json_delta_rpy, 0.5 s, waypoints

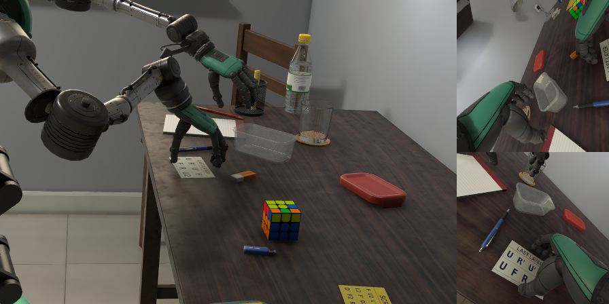R 531 -206 773, -6 1 -100, 99 -10 -6, 78, tips 15 0 124, 21 93 125, 4 93 125, -13 94 122, -27 91 108. L 683 -60 856, 37 -5 -93, -48 84 -24, 72, tips 15 -3 125, 21 -90 125, 4 -91 125, -12 -91 122, -27 -92 108. Camera -55 -1638 1343, 40 85 -33, 92 -39 9

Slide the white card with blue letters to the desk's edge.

{"right": {"position": {"x": 0.6, "y": -0.2, "z": -5.5}, "thumb": {"thumb_x": 0.1, "thumb_y": 0.2, "thumb_z": 0.0}, "index": {"index_x": 0.0, "index_y": 0.2, "index_z": 0.0}, "middle": {"middle_x": 0.1, "middle_y": 0.3, "middle_z": 0.0}, "ring": {"ring_x": 0.0, "ring_y": 0.2, "ring_z": 0.0}, "little": {"little_x": -0.9, "little_y": 3.5, "little_z": -1.7}}, "left": {"position": {"x": 0.0, "y": 0.0, "z": -0.1}, "thumb": {"thumb_x": 0.1, "thumb_y": 0.3, "thumb_z": 0.0}, "index": {"index_x": -0.1, "index_y": 0.0, "index_z": 0.0}, "middle": {"middle_x": 0.0, "middle_y": -0.2, "middle_z": 0.0}, "ring": {"ring_x": 0.0, "ring_y": -0.5, "ring_z": 0.0}, "little": {"little_x": 0.1, "little_y": -0.2, "little_z": 0.3}}}
